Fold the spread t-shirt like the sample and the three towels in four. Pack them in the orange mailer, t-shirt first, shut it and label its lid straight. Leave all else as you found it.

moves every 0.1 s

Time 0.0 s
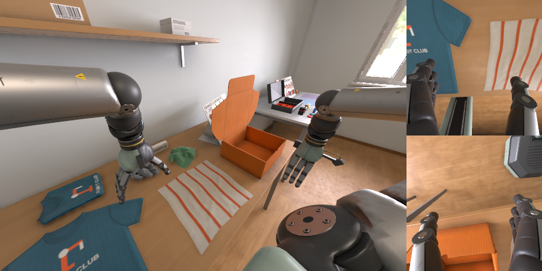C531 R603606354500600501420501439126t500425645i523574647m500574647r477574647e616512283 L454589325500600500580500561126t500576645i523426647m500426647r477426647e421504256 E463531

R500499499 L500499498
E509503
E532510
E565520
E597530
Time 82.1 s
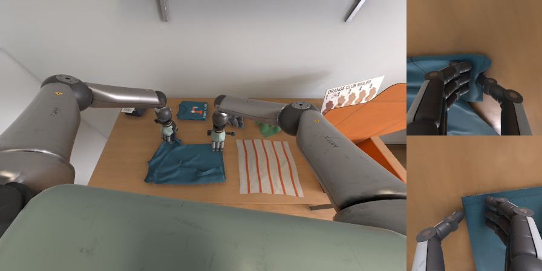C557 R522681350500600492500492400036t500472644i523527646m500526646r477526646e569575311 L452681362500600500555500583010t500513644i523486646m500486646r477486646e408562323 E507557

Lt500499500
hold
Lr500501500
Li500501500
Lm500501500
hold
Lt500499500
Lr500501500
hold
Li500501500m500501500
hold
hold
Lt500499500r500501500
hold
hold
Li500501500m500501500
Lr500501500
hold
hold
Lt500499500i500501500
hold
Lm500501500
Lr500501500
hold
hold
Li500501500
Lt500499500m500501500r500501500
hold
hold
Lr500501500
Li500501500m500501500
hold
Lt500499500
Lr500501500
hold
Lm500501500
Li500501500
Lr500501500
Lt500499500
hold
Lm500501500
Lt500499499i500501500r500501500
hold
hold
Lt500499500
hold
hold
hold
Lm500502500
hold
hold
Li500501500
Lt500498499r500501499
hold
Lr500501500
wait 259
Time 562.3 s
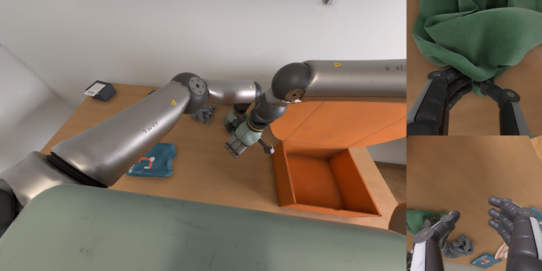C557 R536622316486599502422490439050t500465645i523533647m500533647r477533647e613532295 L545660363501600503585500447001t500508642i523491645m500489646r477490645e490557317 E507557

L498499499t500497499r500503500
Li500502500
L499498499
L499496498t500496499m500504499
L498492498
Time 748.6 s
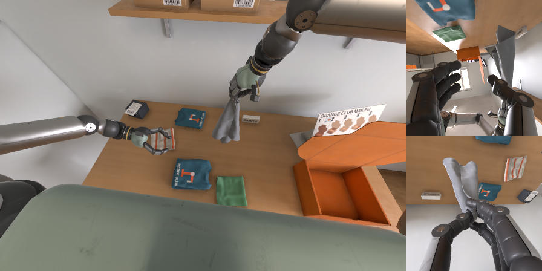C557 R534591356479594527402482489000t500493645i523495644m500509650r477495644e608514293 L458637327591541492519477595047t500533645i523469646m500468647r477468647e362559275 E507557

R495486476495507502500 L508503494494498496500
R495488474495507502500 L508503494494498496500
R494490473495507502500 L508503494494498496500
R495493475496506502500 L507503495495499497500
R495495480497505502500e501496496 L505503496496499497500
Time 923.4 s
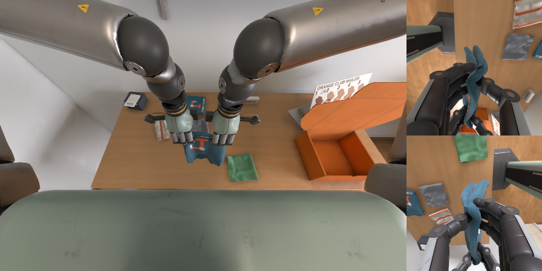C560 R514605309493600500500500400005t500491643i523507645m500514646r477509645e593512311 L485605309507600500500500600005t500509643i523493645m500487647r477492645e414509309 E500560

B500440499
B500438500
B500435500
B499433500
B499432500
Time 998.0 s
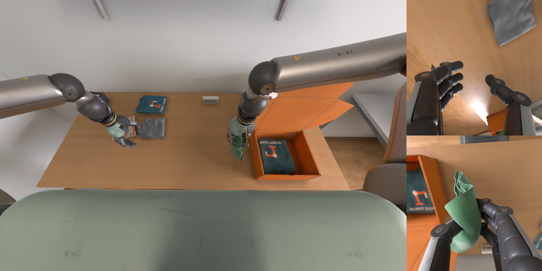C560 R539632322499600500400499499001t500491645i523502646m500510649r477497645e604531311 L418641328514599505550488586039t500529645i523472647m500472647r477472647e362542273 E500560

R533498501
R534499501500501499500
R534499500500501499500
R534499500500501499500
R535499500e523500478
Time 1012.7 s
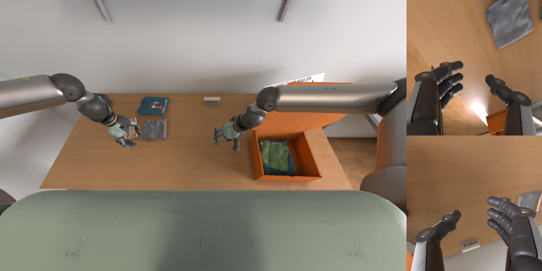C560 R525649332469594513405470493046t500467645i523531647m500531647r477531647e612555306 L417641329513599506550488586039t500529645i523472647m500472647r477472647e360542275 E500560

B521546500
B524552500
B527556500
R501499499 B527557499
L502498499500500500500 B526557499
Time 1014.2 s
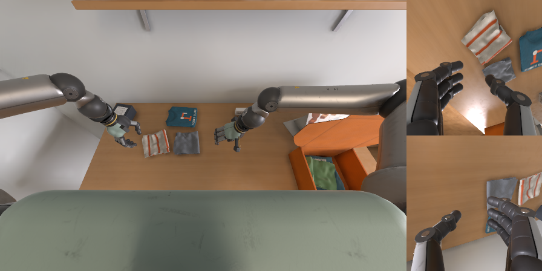C560 R526649331469594513405470493046t500467645i523531647m500531647r477531647e615555304 L418641329514599505550488586039t500529645i523472647m500472647r477472647e361542274 E500560

hold
hold
hold
hold
hold
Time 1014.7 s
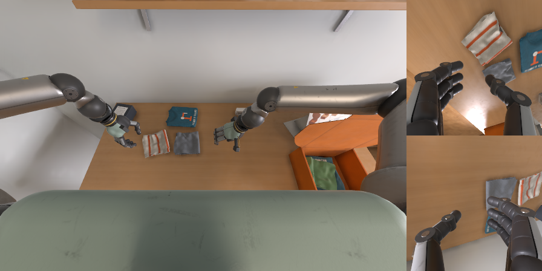C560 R526649331469594513405470493046t500467645i523531647m500531647r477531647e616555304 L418641328514599505550488586039t500529645i523472647m500472647r477472647e363542273 E500560

R500504501501500501500 L507502503500503500500t500501500
R498508503501499502500t500499500i500501500m500501500r500501500 L513505508500506501500
R496513505502499504500 L520509512500509502500
R495516506502498505500 L525511514500511501500i500499500m500499500r500499500
R495518506503498505500m500501500 L529513516499513501500
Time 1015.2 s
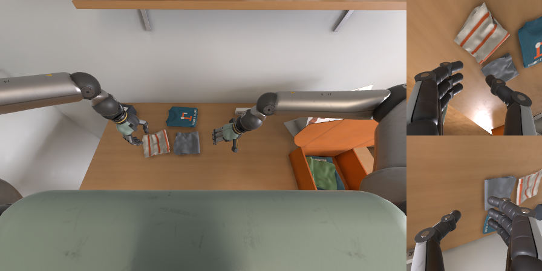C560 R524654333464592515407466490047t500467645i523532647m500532647r477532647e616560303 L426645333513599503560489579040t500530645i523472647m500472647r477472647e369542284 E500560

R493518506503498506500 L531514517499514502500
R493519506503498506500 L532515517500515502500
R492519507503498506500t500499500i500501500m500501500r500501500 L532516517500515502500t500501500
R491518506504498507500 L531517516500515502500e536504534
R490517505504498507500 L531517516500515501500
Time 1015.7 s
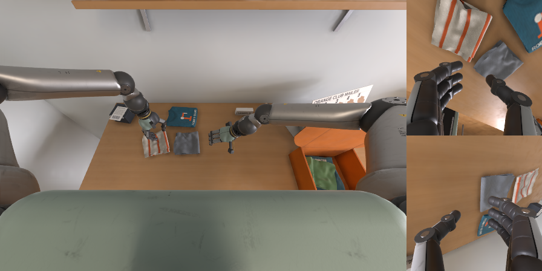C560 R520664337455588517411457485048t500467645i523532647m500532647r477532647e616569301 L441654342510600499578493562041t500530645i523472647m500472647r477472647e386544304 E500560

R490516505503498506500 L531517515500515501500
R490516505503498506500 L531518514500514502500i500499500m500499500r500499500
R490516505503499505500e493512502 L531518514500512502500
R489515504502499504500 L531519514499510502500
R487513505502499504500 L530520514499509502500
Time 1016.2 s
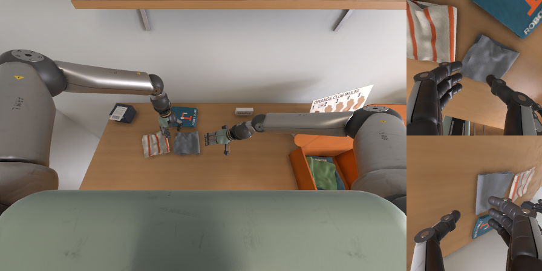C560 R514673341446582520416450479049t500466645i523532647m500533647r477533647e612576301 L458664351506600495592496539042t500530645i523471647m500471647r477471647e407550317 E500560

R488514504502499504500 L530520513499509502500t500501500
R487514503502499504500 L530520512499509502500
R487513503502500503500 L530521512499509502500
R486512504502500503500 L529522512499509502500
R486512503502499504500 L529522511499509502500i500499500m500499500r500499500
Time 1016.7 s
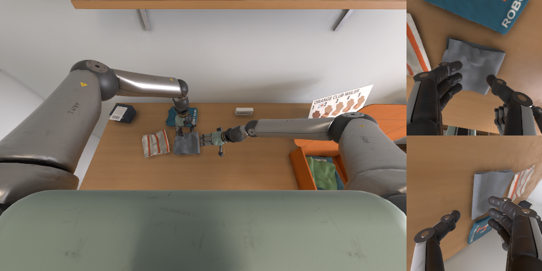C560 R506682344440577522420444476049t500466645i523532647m500533647r477533647e606583301 L476677359500600491598502521043t500531645i523471647m500471647r477471647e433560323 E500560

R487510503502499503500 L527520510499508501500
R488509502502499502500 L524519508499507501500e548528492
R489506501502500502500 L518514506500505501500e540527490
R492505500501500502500 L513510503500504501500e532522489
L506504501e519513493
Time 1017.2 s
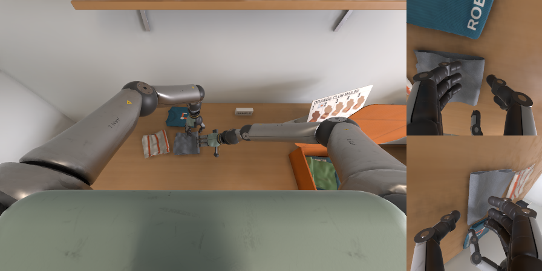C560 R500687345436573523424441473049t500466645i523532647m500533647r477533647e601589302 L488687364497599489599504509043t500531645i523470647m500470647r477470647e455573319 E500560

hold
hold
hold
hold
L499499498
R499499499 L498499498
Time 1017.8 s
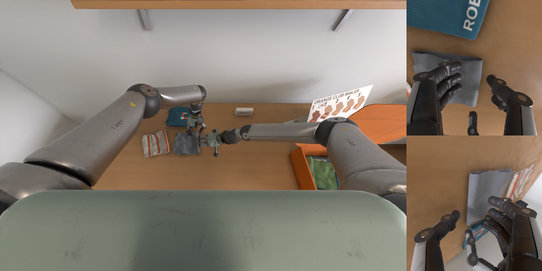C560 R500687345436573523424441473049t500466645i523532647m500533647r477533647e601589302 L489687364497599489600504509043t500531645i523470647m500470647r477470647e456573319 E500560

R498499499 L497499498
hold
hold
hold
L499500498
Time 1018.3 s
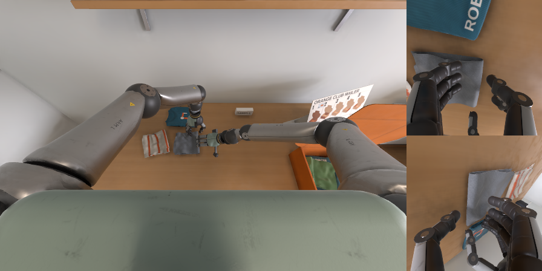C560 R500687345436573523424441473049t500466645i523532647m500533647r477533647e601589302 L488687364497599489600504509043t500531645i523470647m500470647r477470647e456573319 E500560

L500501498t500499500i500501500m500501500r500501500
L501503498
L501504499i500502500m500502500r500502500
L500504499
L500504499t500498500m500502500
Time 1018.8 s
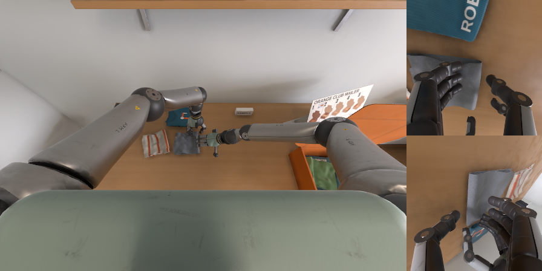C560 R500687345436573523424441473049t500466645i523532647m500533647r477533647e601589302 L489689364497599489600504509041t500530645i523472647m500472647r477472647e459575318 E500560

L499505498t500496499i500501500r500501500
L499505498t500493498i500503499m500503499r500503499
L499505499t500498500i500501500m500501500r500501500
L499505498t500497500i500502500m500503500r500502500
L499506497t500501500m500501500
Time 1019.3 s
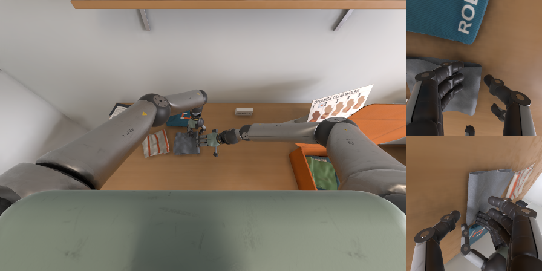C560 R500687345436573523424441473049t500466645i523532647m500533647r477533647e601589302 L489693364497599489600504509035t500526645i523473646m500474647r477473646e462579316 E500560

L498506498t500499500
L498504498t500495499i500502500m500502500r500502500
L497502497500500501500t500498500i500503500m500503500r500503500
L497501497t500500501i500500501m500500501r500501500
R499500499 L496501497t500497500i500502500m500502500r500502500
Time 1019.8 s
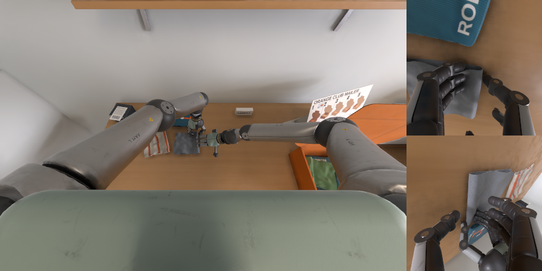C560 R500687345436573523424441473049t500466645i523532647m500533647r477533647e601589302 L489695365496599489599505509030t500524644i523476646m500476647r477476646e466582314 E500560

L495501497500500501500t500493498i500504499m500504499r500504499
L494501497t500491498i500505499m500505499r500505499
L493501496t500491498i500505499m500504499
L494500496m500504500r500504500
L494499496t500495499i500503500m500503500r500504500
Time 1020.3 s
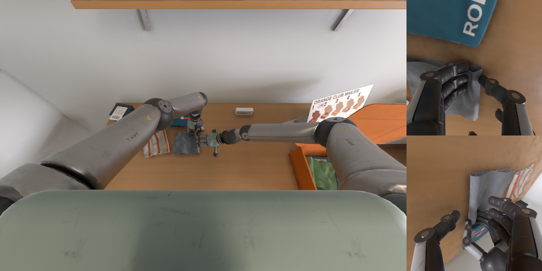C560 R500687345436573523424441473049t500466645i523532647m500533647r477533647e601589302 L487695365495599489599506509016t500516643i523482645m500482645r477481646e465582314 E500560

L494499497t500496499i500502500m500503500
L495499497t500496499i500503500m500503500r500503499
R499499499 L496498497500500499500t500496499m500503500r500503499
L496498497i500502500
Lt500500501i500500501r500501501
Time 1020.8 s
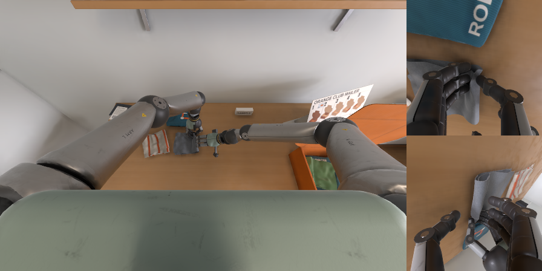C560 R500687345436573523424441473049t500466645i523532647m500533647r477533647e601589302 L486695364495599489599506509009t500512642i523485645m500486645r477485645e461580316 E500560

Lt500502502m500499501r500499501
L498499497m500500501r500499501
hold
Lt500499500i500501500m500501500r500501500
Lt500497499m500501500r500502500
L498498497t500496499i500502500m500502500
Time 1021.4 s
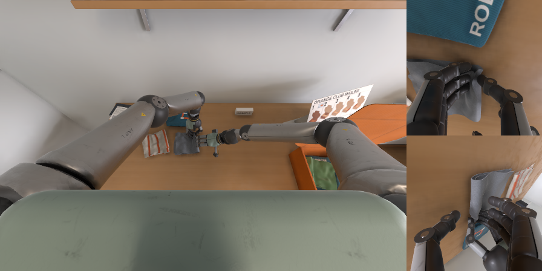C560 R500687345436573523424441473049t500466645i523532647m500533647r477533647e601589302 L485695364495599489599506509010t500514644i523486645m500486646r477485646e461580316 E500560

Lt500495499i500502500r500503500
Lt500497499
Lt500499500r500501500
L499498498
hold
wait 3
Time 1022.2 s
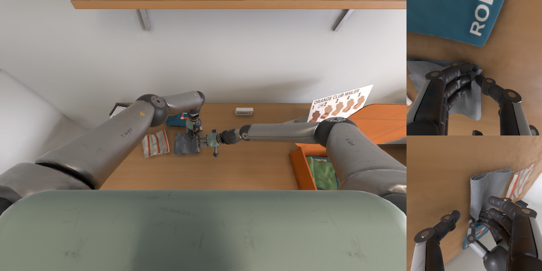C560 R500687345436573523424441473049t500466645i523532647m500533647r477533647e601589302 L485694364495599489599506509006t500511643i523488645m500487646r477488646e460580316 E500560

L498497498500500498500
L498495498500500497500
L497493498500500496500
L497492497500500494500m500501500
L496491498501500493500
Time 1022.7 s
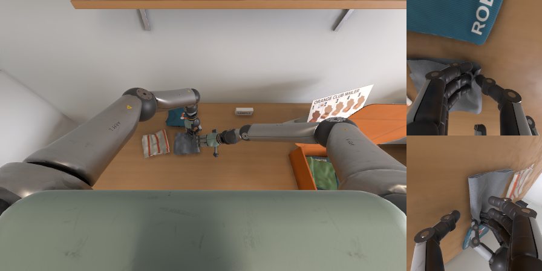C560 R500687345435573523424441473049t500466645i523532647m500533647r477533647e601589302 L485692364503599489600498509006t500511643i523488645m500488646r477488646e452576319 E500560

L497490498500500492500
L498490498500500492500
L498489499500500492500
L497490498500500492500
L498492498500500493500
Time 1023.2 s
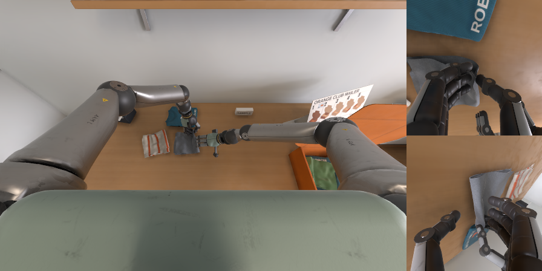C560 R500687345436573523424441473049t500466645i523532647m500533647r477533647e601589302 L484687364517598489598484509005t500511643i523488645m500488646r477488646e437572321 E500560

L498494498500500495500
L499494499500500496500
hold
hold
Lt500499500i500501500m500501500r500501500
Lt500498500
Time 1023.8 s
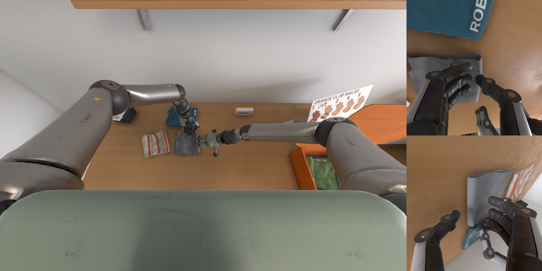C560 R500687345436573523424441473049t500466645i523532647m500533647r477533647e601589302 L484685364521597489598480509004t500510643i523488645m500489646r477488646e432571321 E500560

Lt500501502i500500501m500501501r500501501
Lt500499502i500502501m500503501r500503501
Lt500498502i500503501m500504501r500504501
Lt500496500i500504500m500505500r500505500
Lt500496500i500505500m500506500r500506500
Li500505500
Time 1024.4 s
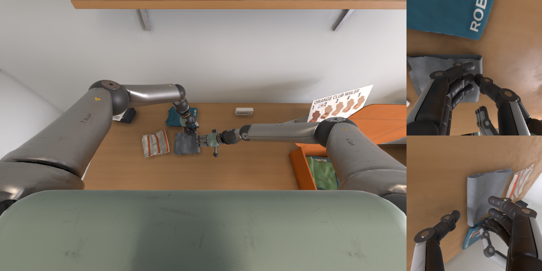C560 R500687345436573523424441473049t500466645i523532647m500533647r477533647e601589302 L484685364521597489598480509000t500508645i523492647m500493648r477494647e432571321 E500560

L500499499500500501500t500502500i500499500m500499499r500498500
L501499498500500502500t500505500i500495500m500495499r500494500
L501499498500500503500t500500499i500499500m500500499r500498500
L501499499500500504500t500502500i500498500m500498500r500497500
L501499499501500504500
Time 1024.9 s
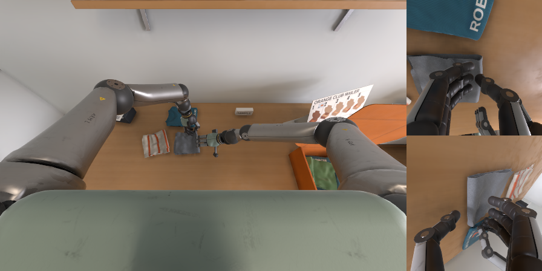C560 R500687345436573523424441473049t500466645i523532647m500533647r477533647e601589302 L485685364517598489598484509001t500510645i523491647m500491647r477491647e436571321 E500560

L501500498500500503500t500505500i500495500m500495500r500495500
L501501498500500503500t500501500i500499500m500499500r500499500
L501501499500500503500t500504500i500496500m500496500r500496500
L501501499500500504500t500501500i500499500m500499500r500499500
L501501498500500504500t500505500i500496500m500496500r500496500
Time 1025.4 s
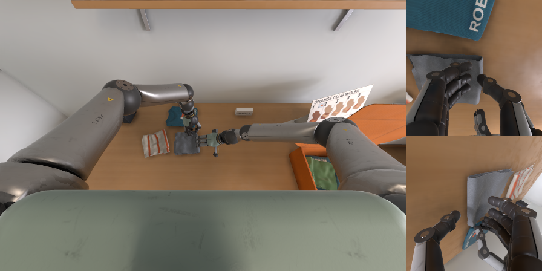C560 R500687345436573523424441473049t500466645i523532647m500533647r477533647e601589302 L486686364510599489599491509009t500514645i523487646m500487647r477487647e441572321 E500560

L500501498500500504500t500501500i500499500m500499500r500499500
L500501498501500503500t500504500i500496500m500496500r500496500
L500501498501500503500t500501500i500499500m500499500r500499500
L500501499500500504500t500504500i500496500m500496500r500496500
L500502498500500504500t500501500i500499500m500499500r500499500
